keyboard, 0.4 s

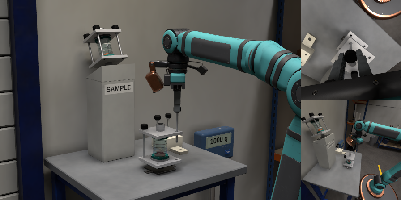R 92 305 1417, 0 100 0, -4 0 -100, 25. Camera 529, 0 19 98, 100 -1 0

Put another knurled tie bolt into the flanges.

> f42 x25
